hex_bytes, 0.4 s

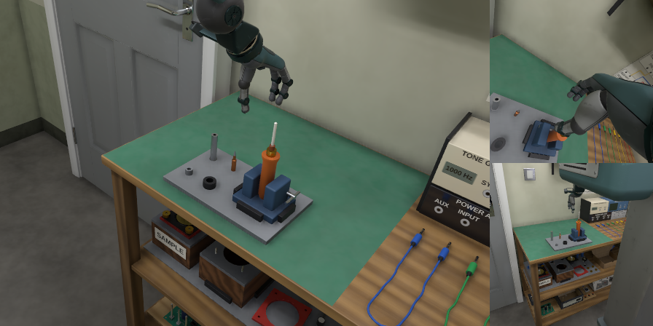R 70 413 794, 3 100 4, 81 -5 59, 60, tips 15 11 124, 24 84 126, 6 87 126. Camera 650, 5 58 81, 100 -9 0

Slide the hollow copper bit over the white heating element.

B05827B3F8807EA6A7B867FF886803800748803800732802
